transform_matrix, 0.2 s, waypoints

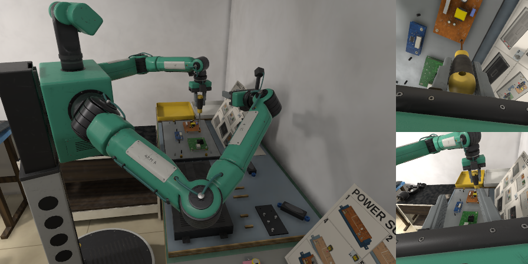R 562 -258 381, 8 99 -14, 100 -8 0, 49. L 648 125 198, 1 0 -100, 99 -12 1, 33. Base. Camera -14 -1014 684, 45 78 -45, 87 -49 3
right matrix: 0.012 0.996 0.083 0.562 0.139 -0.084 0.987 -0.258 0.990 -0.001 -0.140 0.381; gripper: 0.049
left matrix: 0.124 0.992 0.013 0.648 0.992 -0.124 -0.002 0.125 0.000 0.013 -1.000 0.198; gripper: 0.033
base: 0.000 0.000 0.000

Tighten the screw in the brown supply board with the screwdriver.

right matrix: 0.009 0.996 0.091 0.563 0.150 -0.091 0.984 -0.258 0.989 0.005 -0.151 0.381
left matrix: 0.707 0.707 0.010 0.650 0.707 -0.707 -0.007 0.124 0.003 0.012 -1.000 0.196; gripper: 0.000
base: 0.000 0.001 0.000
